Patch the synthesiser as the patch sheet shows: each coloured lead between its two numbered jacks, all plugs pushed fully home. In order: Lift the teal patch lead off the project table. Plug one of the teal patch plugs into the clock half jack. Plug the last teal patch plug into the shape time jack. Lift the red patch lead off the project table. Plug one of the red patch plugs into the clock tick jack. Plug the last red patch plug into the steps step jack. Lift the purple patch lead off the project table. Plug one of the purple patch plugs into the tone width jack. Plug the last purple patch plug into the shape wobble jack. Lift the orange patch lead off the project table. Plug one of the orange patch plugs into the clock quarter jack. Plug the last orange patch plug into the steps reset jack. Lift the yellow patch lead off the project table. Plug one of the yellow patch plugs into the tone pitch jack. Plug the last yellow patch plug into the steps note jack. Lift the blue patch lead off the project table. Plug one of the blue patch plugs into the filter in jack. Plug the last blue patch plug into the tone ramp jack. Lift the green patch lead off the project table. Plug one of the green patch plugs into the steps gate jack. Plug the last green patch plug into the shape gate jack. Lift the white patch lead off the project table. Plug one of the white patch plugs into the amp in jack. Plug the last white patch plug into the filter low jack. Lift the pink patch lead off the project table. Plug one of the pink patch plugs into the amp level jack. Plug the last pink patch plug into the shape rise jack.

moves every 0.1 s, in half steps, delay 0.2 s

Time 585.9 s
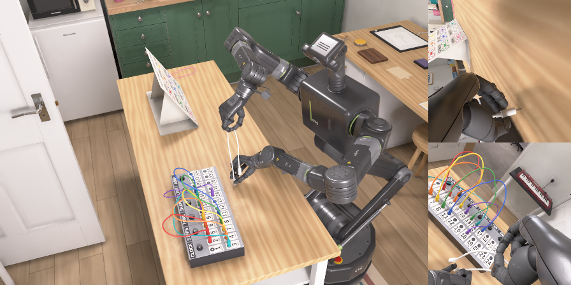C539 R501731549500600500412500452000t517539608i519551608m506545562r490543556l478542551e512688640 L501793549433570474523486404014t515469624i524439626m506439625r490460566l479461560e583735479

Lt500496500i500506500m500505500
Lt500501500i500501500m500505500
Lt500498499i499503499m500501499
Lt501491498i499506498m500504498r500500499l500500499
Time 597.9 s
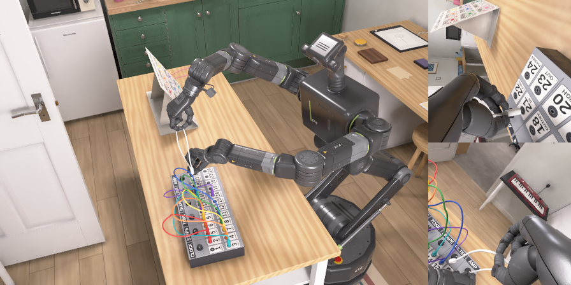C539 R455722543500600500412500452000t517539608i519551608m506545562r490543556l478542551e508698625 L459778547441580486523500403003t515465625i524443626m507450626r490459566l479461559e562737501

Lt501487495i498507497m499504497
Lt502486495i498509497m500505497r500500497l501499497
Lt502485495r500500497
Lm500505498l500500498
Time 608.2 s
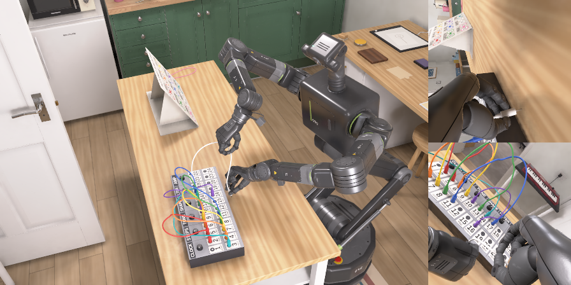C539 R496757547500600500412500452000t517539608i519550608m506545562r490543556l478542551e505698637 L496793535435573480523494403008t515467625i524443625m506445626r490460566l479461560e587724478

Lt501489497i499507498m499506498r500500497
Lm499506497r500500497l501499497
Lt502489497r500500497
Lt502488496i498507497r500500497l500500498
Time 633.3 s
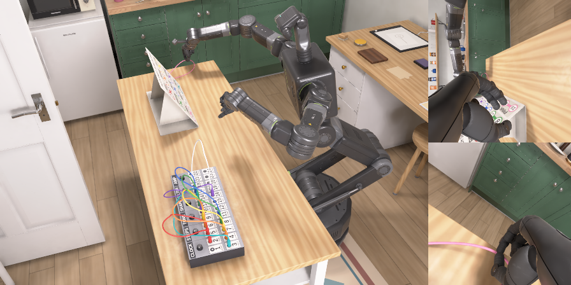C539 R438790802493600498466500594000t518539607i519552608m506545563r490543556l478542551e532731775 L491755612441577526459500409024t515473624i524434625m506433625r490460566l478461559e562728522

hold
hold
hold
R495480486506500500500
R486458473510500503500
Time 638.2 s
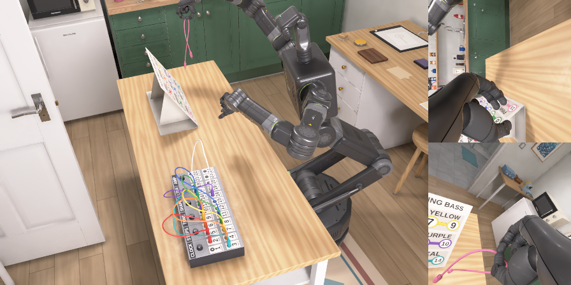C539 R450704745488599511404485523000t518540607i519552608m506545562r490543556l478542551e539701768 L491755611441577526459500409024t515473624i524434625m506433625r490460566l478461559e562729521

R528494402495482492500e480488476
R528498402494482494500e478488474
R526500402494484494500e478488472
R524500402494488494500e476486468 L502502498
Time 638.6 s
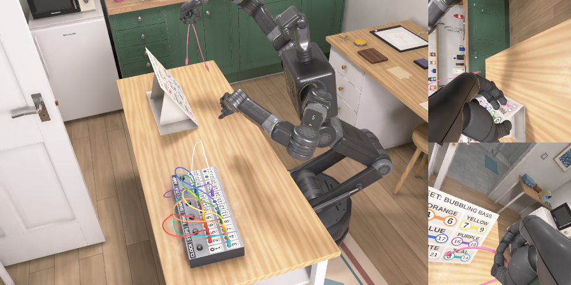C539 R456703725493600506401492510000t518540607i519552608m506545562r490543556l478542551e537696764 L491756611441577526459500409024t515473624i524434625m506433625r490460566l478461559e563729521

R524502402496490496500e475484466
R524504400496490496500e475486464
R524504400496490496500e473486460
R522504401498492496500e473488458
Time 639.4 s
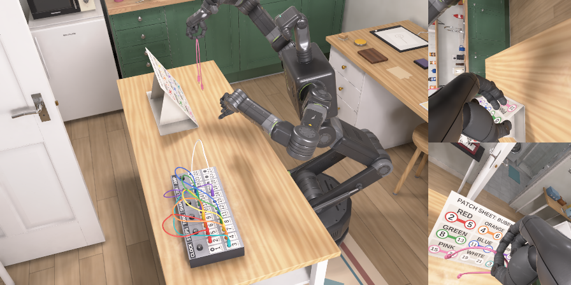C539 R465704684499600502400499495000t518540607i519552608m506545562r490543556l478542551e529687747 L491756611441577526459500409024t515473624i524434625m506433625r490460566l478461559e562729521

R520508399498498500500
R518510399498496500500
R518510405e481494438
R514508423498498498500e486494449
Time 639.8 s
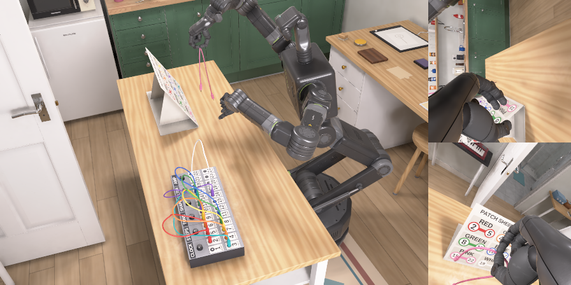C539 R470705663499600501400500493000t518540607i519552608m506545562r490543556l478542551e526683734 L491756611441577526459500409024t515473624i524434625m506433625r490460566l478461559e562729522

R512504445
R508502471
L502504498
hold
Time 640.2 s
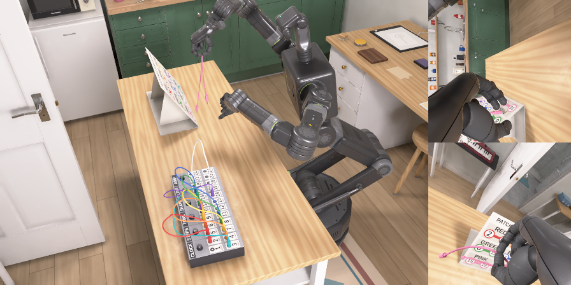C539 R472707649501600500400501492000t518540607i519552608m506545562r490543556l478542551e524681721 L491756611441577526459500409024t515473624i524434625m506433625r490460566l478461559e562729522

hold
hold
hold
hold
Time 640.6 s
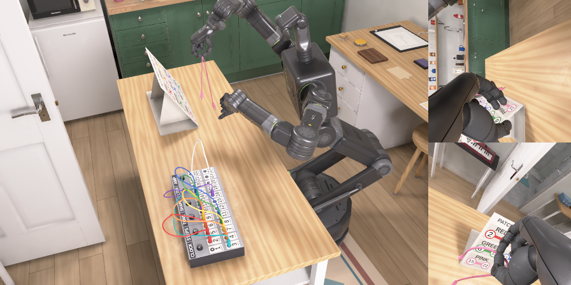C539 R472707649501600500400501492000t518540607i519552608m506545562r490543556l478542551e524681721 L491756611441577526459500409024t515473624i524434625m506433625r490460566l478461559e562729522

R502502498
hold
hold
hold
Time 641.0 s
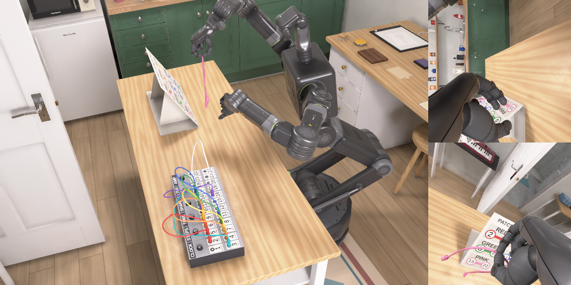C539 R472707649501600500400501492000t518540607i519552608m506545562r490543556l478542551e524681721 L491756611441577526459500409024t515473624i524434625m506433625r490460566l478461559e562729522

hold
hold
hold
hold
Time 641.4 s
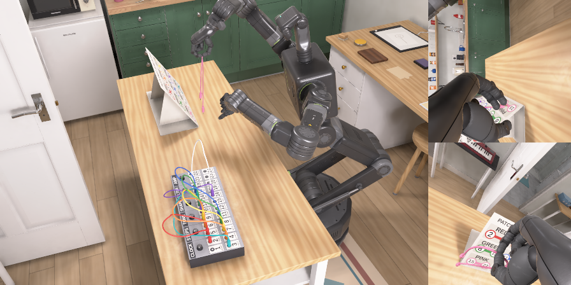C539 R472707649501600500400501492000t518540607i519552608m506545562r490543556l478542551e524681721 L491756611441577526459500409024t515473624i524434625m506433625r490460566l478461559e562729522

hold
hold
B500504506
B498515521
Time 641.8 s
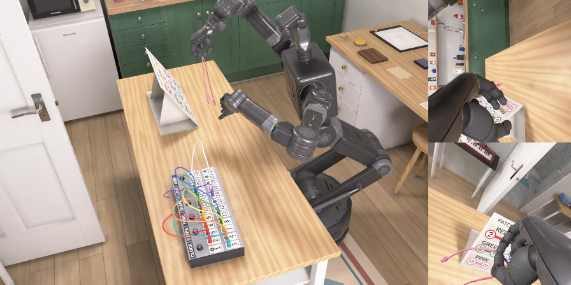C539 R472707649501600500400501492000t518540607i519552608m506545562r490543556l478542551e524681721 L491756611441577526459500409024t515473624i524434625m506433625r490460566l478461559e562729522

B495529539
B493540553
B492545559
B494540552
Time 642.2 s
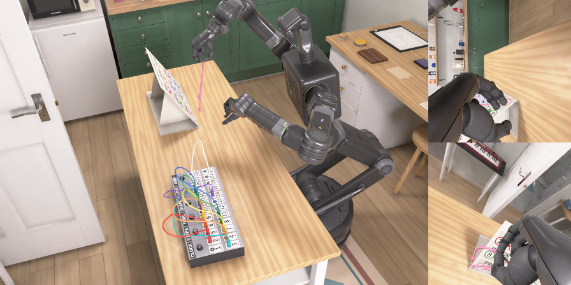C539 R476706633500600500401500484000t518540607i519552608m506545562r490543556l478542551e521681712 L497755596439576522466500406024t515473624i524434625m506433625r490460566l478461559e571729515

B496526535
R491502525498500499500 B498511517
B500508513
B502518526
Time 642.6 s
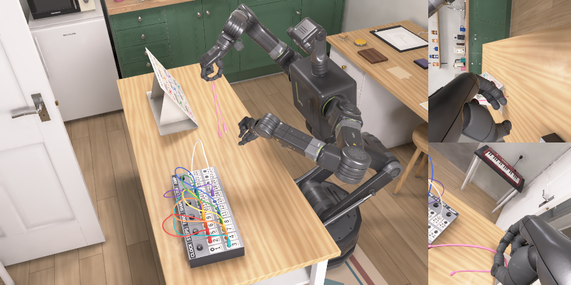C539 R484707600501600501404501471000t518540607i519552608m506545562r490543556l478542551e517682685 L510756567437576514479501402024t515473624i524434625m506433625r490460566l478461559e595728496

B502533545
B502542556
B502542555
L506500502 B502534545
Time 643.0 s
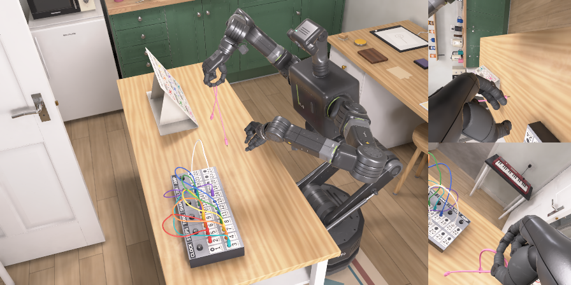C539 R490707576501600500408501460000t518540607i519552608m506545562r490543556l478542551e516682661 L521756546436577506490500400024t515473624i524434625m506433625r490460566l478461559e615729484

B501521528
hold
hold
hold
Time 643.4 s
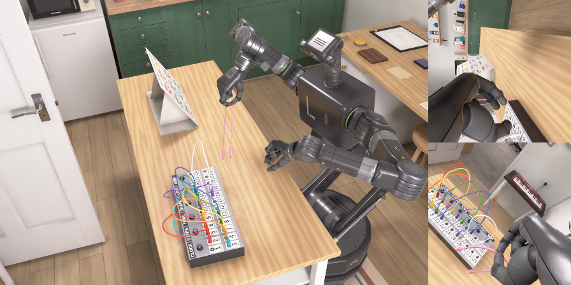C539 R500707556500600501412500452000t518540607i519552608m506545562r490543556l478542551e516682645 L533756529435576501499500400024t515473624i524434625m506433625r490460566l478461559e630728476

hold
hold
hold
hold
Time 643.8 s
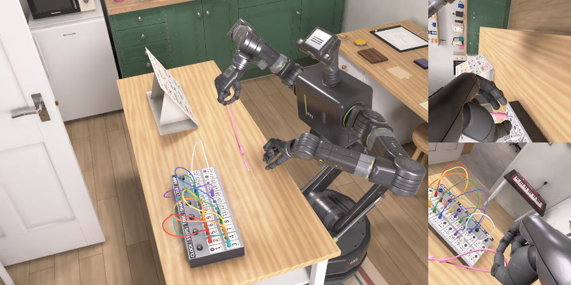C539 R499707557500600500412501452000t518540607i519552608m506545562r490543556l478542551e516682645 L532756530436577501499500400024t515473624i524434625m506433625r490460566l478461559e630728477

hold
hold
R501502503
hold
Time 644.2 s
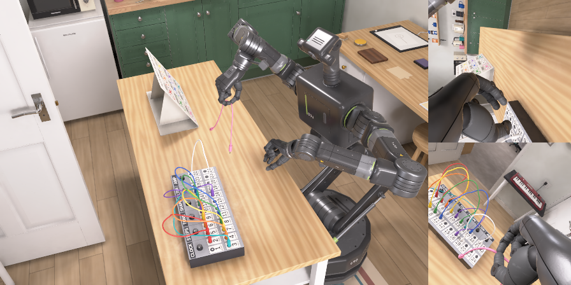C539 R499707557500600500412501452000t518540607i519552608m506545562r490543556l478542551e516682645 L532756530436577501499500400024t515473624i524434625m506433625r490460566l478461559e630728476

hold
hold
hold
hold
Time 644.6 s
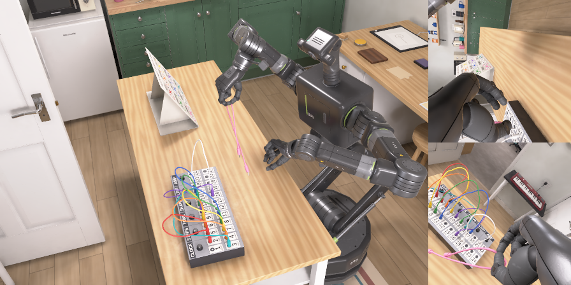C539 R499707556500600500412501452000t518540607i519552608m506545562r490543556l478542551e516682645 L532756530436577501499500400024t515473624i524434625m506433625r490460566l478461559e630728476

hold
hold
hold
hold
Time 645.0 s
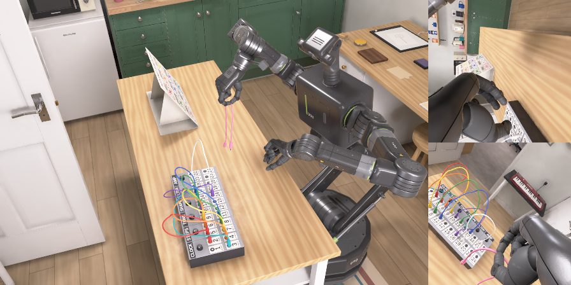C539 R499707557500600500412501452000t518540607i519552608m506545562r490543556l478542551e516682645 L532756530436577501499500400024t515473624i524434625m506433625r490460566l478461559e630728476

hold
hold
hold
R519518508 L494510520499498502500
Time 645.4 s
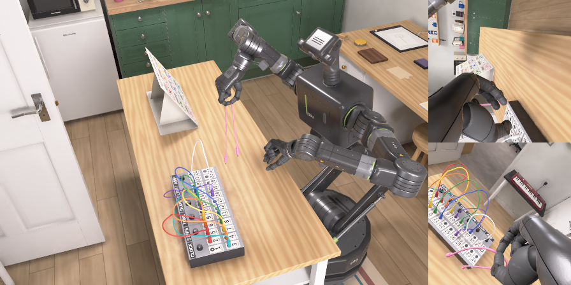C539 R499707557500600500412501452000t518540607i519552608m506545562r490543556l478542551e516682645 L532756530436577501499500400024t515473624i524434625m506433625r490460566l478461559e630728476

R535538512 L486520535500494504500
R552556517 L477530551500492504500
R553564515 L472534560499490506500
R512562504 L471538566499488506500e448478508
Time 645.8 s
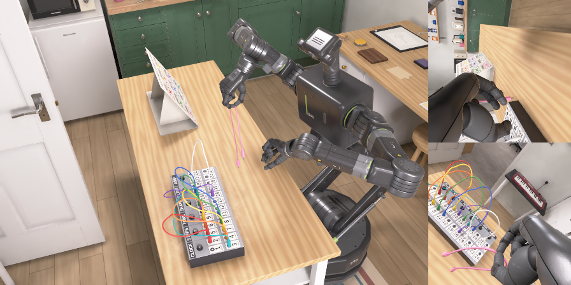C539 R504712558500600500412500452000t518540607i519552608m506545562r490543556l478542551e515682646 L530759534434575499502500400024t515473624i524434625m506433625r490460566l478461559e628728476

R463552494500500500500e482520499 L471538566499488506500e443470513
R446542491e483518498 L470538565499490506500e437468516
R458530493 L471538566501490507500
R479522498 L473538567500490509500
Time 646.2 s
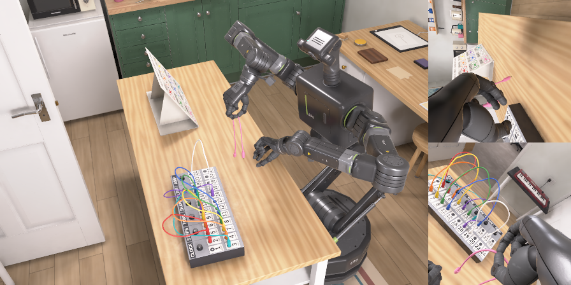C539 R503724558500600500412500452000t518540607i519552608m506545562r490543556l478542551e513685648 L523766546432573493510499400024t515473624i524434625m506433625r490460566l478461559e617724478

R493518501 L475538568500490509500
R499518502 L473538567501488507500
R499518502 L470536564501488507500
R499514502 L475528550499490506500
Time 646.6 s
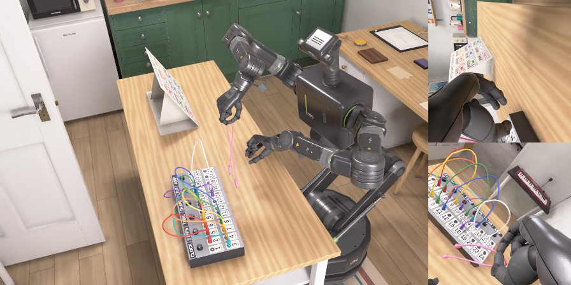C539 R499728557500600500412500452000t518540607i519552608m506545562r490543556l478542551e510688647 L516774560429569487517499401024t515473624i524434625m506433625r490460566l478461559e602723482

R499508502 L485520537500494504500
R501504503 L494510520
R504502502 L499504506501498503500
hold
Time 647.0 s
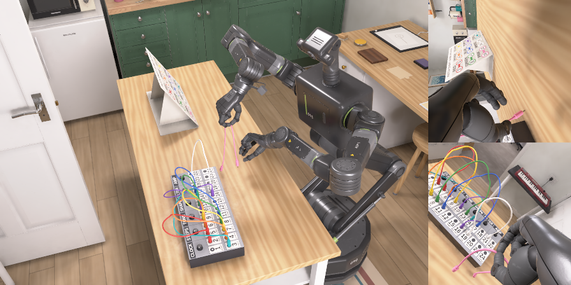C539 R498731557500600500412500452000t518540607i519552608m506545562r490543556l478542551e509689647 L511779569428567483523500403024t515473624i524434625m506433625r490460566l478461559e588734486

hold
L502502501
hold
R501502503 L501504503
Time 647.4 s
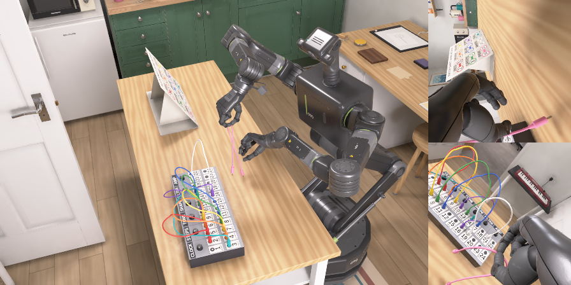C539 R498731557500600500412500452000t518540607i519552608m506545562r490543556l478542551e509689647 L511779569428567483524501403024t515473624i524434625m506433625r490460566l478461559e587735486

R500502504
hold
hold
R502500501
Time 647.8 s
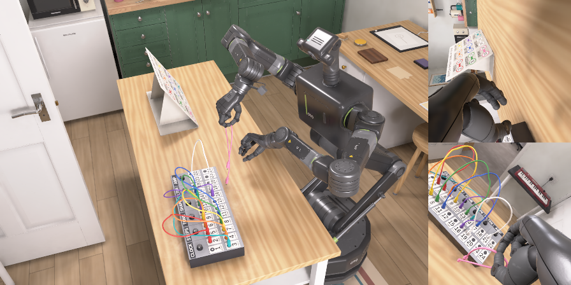C539 R498731557500600500412500452000t518540607i519552608m506545562r490543556l478542551e509689648 L511779569428567483524501403024t515473624i524434625m506433625r490460566l478461559e587735486

hold
hold
L501502503
hold
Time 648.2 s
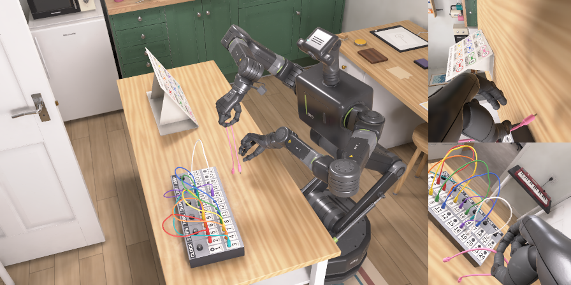C539 R498731557500600500412500452000t518540607i519552608m506545562r490543556l478542551e509689648 L511779569428567483524501403024t515473624i524434625m506433625r490460566l478461559e587735486

hold
hold
hold
hold
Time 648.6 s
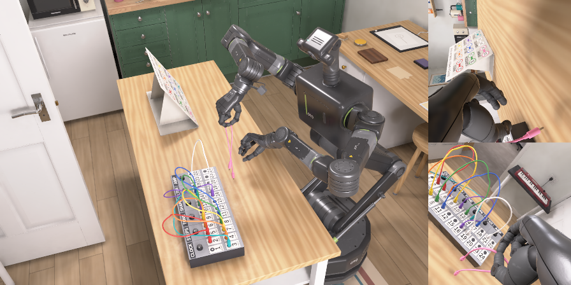C539 R498731557500600500412500452000t518540607i519552608m506545562r490543556l478542551e509689648 L511780569428567483524501403024t515473624i524434625m506433625r490460566l478461559e587736486

hold
hold
hold
hold
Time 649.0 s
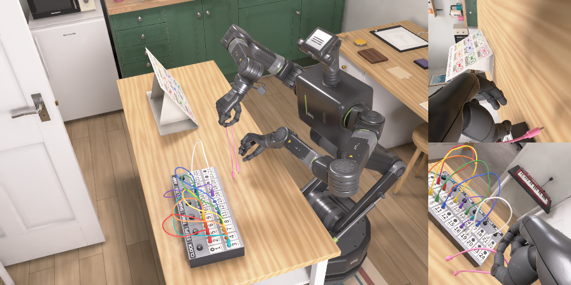C539 R498731557500600500412500452000t518540607i519552608m506545562r490543556l478542551e509689648 L511780569428567483524501403024t515473624i524434625m506433625r490460566l478461559e587736486

hold
hold
hold
hold
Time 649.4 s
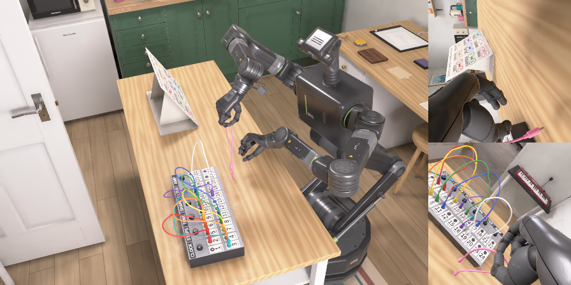C539 R498731557500600500412500452000t518540607i519552608m506545562r490543556l478542551e509689648 L511780569428567483524501403024t515473624i524434625m506433625r490460566l478461559e587736486

hold
hold
hold
hold
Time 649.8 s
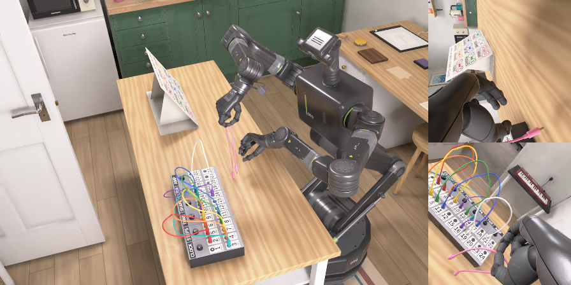C539 R498731557500600500412500452000t518540607i519552608m506545562r490543556l478542551e509689648 L511780569428567483524501403024t515473624i524434625m506433625r490460566l478461559e587736486

hold
hold
hold
hold
